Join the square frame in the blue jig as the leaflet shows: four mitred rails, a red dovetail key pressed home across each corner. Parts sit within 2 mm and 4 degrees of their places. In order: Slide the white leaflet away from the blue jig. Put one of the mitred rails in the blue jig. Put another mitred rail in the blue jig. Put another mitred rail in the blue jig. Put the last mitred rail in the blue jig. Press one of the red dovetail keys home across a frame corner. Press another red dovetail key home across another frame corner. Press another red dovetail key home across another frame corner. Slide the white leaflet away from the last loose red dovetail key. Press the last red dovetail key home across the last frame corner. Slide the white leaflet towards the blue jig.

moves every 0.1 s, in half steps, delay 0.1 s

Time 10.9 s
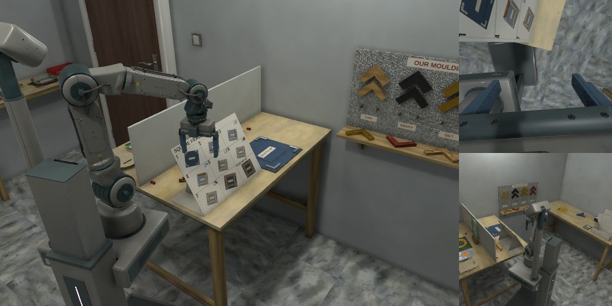C530 R466667539500600500594500465110e389585502

hold
R500496500
R500484500e500484500
R500466500e500466500
R500454500e500456500
R500448500e499456498
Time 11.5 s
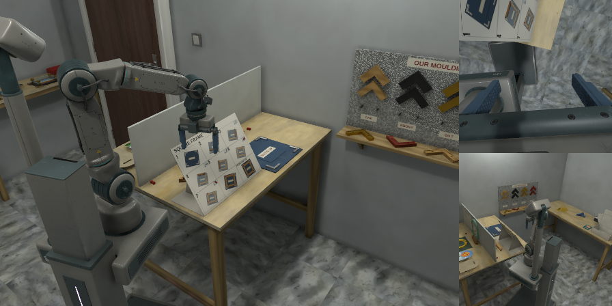C530 R466661539500600500594500465110e389582502

R500450500e499458498
R500456500e500458500
R500460500e500458500
R500460500e500458500
R500460500e500458500
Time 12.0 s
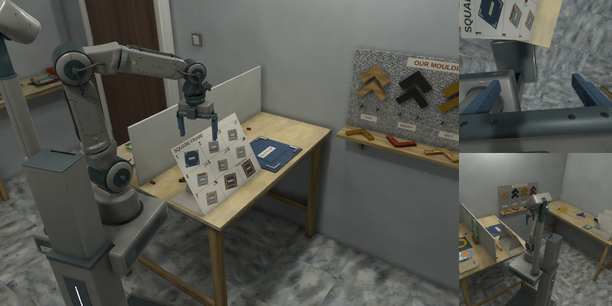C530 R466649539500600500594500465110e389571502

R500464500e501458502
R500478500e502462503
R500492500
hold
hold
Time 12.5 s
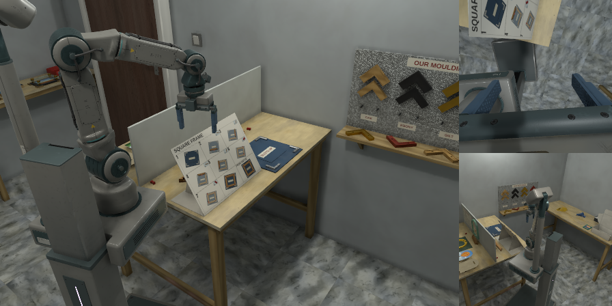C530 R466643539500600500594500465110e389561502

hold
hold
B500500499
B498500495
B496500487
B493500478
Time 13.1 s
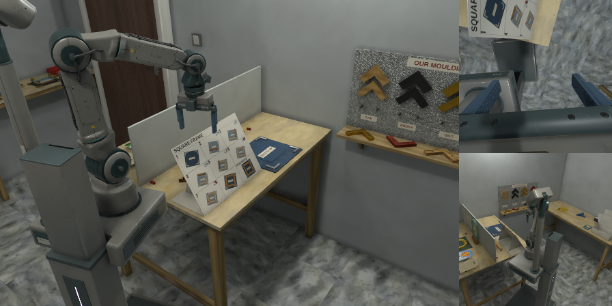C530 R466643538500600500593500464110e389561502

B491500470
B488500463
B486501456
R500500497 B484501450
B482501445
